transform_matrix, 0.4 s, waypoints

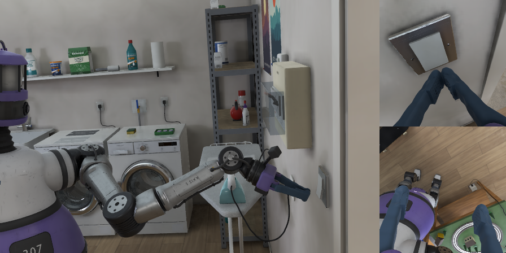R 398 -171 1335, 0 0 -100, 0 -100 0, 100. L 690 547 1174, 75 50 -43, 55 -83 0, 0. Camera 1297 -308 1584, -76 62 -20, 64 77 -8
right matrix: 1.000 -0.001 0.001 0.398 -0.001 -1.000 0.002 -0.171 0.001 -0.002 -1.000 1.335; gripper: 0.100
left matrix: 0.355 0.553 0.754 0.690 0.236 -0.833 0.500 0.547 0.905 0.001 -0.426 1.174; gripper: 0.000

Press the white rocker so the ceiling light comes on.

right matrix: 1.000 -0.001 0.001 0.398 -0.001 -1.000 0.001 -0.171 0.001 -0.001 -1.000 1.335
left matrix: 0.356 0.552 0.754 0.706 0.238 -0.834 0.498 0.561 0.904 0.002 -0.428 1.170
